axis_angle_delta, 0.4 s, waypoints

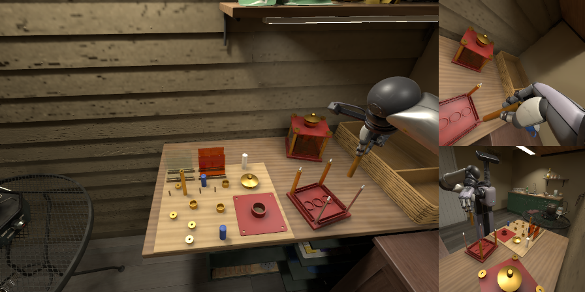R 522 -379 274, 0 0 -100, 62 -78 0, 6, tips 13 29 105, 20 46 106, 5 49 105, -8 36 48. Base. Camera 137 -5 594, 79 -2 -61, -2 -100 0

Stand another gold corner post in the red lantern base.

position: -1.1 -5.3 -1.7; rotation: 0.00 0.01 -1.00 10.3; gripper: 0.0; thumb: 0.1 0.7 -0.2; index: -0.1 -0.5 -0.2; middle: 0.0 -0.4 -0.2; ring: 0.0 0.0 0.0
base: 0.0 0.0 0.0
